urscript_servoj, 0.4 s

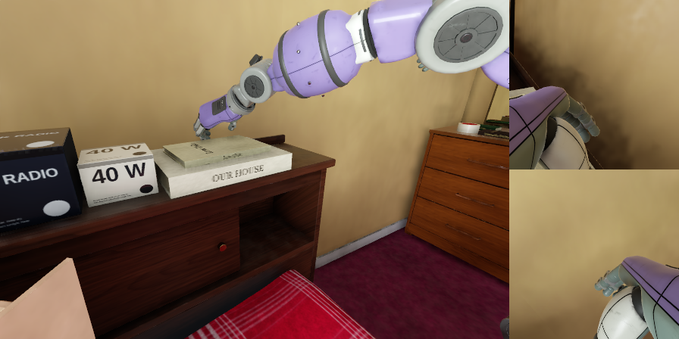R joints 148 37 -63 120 -113 98 -44, 520 -32 1156, 48 64 -60, 78 -62 -4, 96, tips 15 -12 123, 21 106 124, 4 106 125, -13 107 122. L joints -9 135 0 56 -13 15 -134, 710 564 975, 69 -35 -63, -41 -91 7, 47, tips 15 -16 124, 21 -77 125, 4 -78 125, -12 -78 122. Torso joints 261. Camera 106 794 1094, 82 -46 -35, -49 -87 1
servoj([2.5770, 0.6415, -1.1042, 2.0886, -1.9782, 1.7055, -0.7714]) # right
rq_move(0) # right
set_thumb([0.015, -0.012, 0.123]) # right
set_index([0.021, 0.106, 0.124]) # right
set_middle([0.004, 0.106, 0.125]) # right
set_ring([-0.013, 0.107, 0.122]) # right
servoj([-0.1636, 2.3620, 0.0017, 0.9818, -0.2207, 0.2688, -2.3413]) # left
rq_move(131) # left
set_thumb([0.015, -0.016, 0.124]) # left
set_index([0.021, -0.077, 0.125]) # left
set_middle([0.004, -0.078, 0.125]) # left
set_ring([-0.012, -0.078, 0.122]) # left
set_torso([0.261])

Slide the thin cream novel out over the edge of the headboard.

servoj([2.5776, 0.6406, -1.1044, 2.0884, -1.9783, 1.7060, -0.7709]) # right
servoj([0.0360, 2.3251, -0.1413, 1.2249, -0.2679, 0.1581, -2.3345]) # left
set_thumb([0.016, -0.016, 0.124]) # left
set_ring([-0.012, -0.079, 0.122]) # left
